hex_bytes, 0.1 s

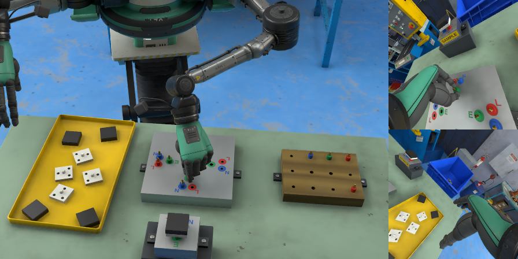R -389 725 869, 0 100 0, 15 0 -99, 96, tips 15 -12 123, 21 106 124, 4 106 125, -13 107 122, -28 104 102. L -13 947 863, 0 100 1, -32 -1 95, 3, tips 16 -34 124, 16 -58 126, 6 -45 63, -10 -43 56, -22 -42 51. Base. Camera 997, 0 68 74, 100 0 0

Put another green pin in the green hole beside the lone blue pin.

8008008008008008000008008008008008008008008008008008008008008008008037FD7F3800800800F4B8008168017FA7EA800800800800800800800800800800800800800
